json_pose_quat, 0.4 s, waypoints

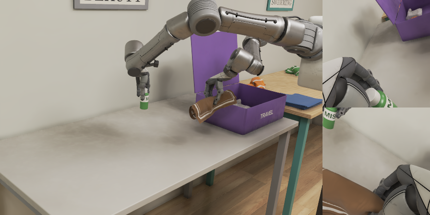R 430 251 199, -6 6 -100, 100 -2 -6, 13, tips 17 40 133, 25 68 135, 6 69 135, -11 70 131. L 619 501 221, -5 -4 -100, -61 79 0, 28, tips 15 -29 134, 25 -73 135, 7 -73 135, -11 -68 131. Base. Camera -479 1556 667, 65 -69 -31, -71 -70 7
{"right": {"position": [0.430, 0.251, 0.199], "rotation": [0.044, -0.713, -0.700, 0.000], "gripper": 0.013, "thumb": [0.017, 0.040, 0.133], "index": [0.025, 0.068, 0.135], "middle": [0.006, 0.069, 0.135], "ring": [-0.011, 0.070, 0.131]}, "left": {"position": [0.619, 0.501, 0.221], "rotation": [0.030, 0.321, -0.947, 0.012], "gripper": 0.028, "thumb": [0.015, -0.029, 0.134], "index": [0.025, -0.073, 0.135], "middle": [0.007, -0.073, 0.135], "ring": [-0.011, -0.068, 0.131]}, "base": [0.000, 0.000, 0.000]}

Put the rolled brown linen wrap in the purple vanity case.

{"right": {"position": [0.466, 0.237, 0.243], "rotation": [0.052, -0.713, -0.699, 0.012], "gripper": 0.000, "thumb": [0.018, 0.055, 0.128], "index": [0.023, 0.056, 0.132], "middle": [0.006, 0.065, 0.133]}, "left": {"position": [0.619, 0.501, 0.222], "rotation": [0.030, 0.321, -0.947, 0.011], "gripper": 0.013, "thumb": [0.017, -0.045, 0.130], "index": [0.024, -0.060, 0.132], "middle": [0.007, -0.071, 0.134]}}
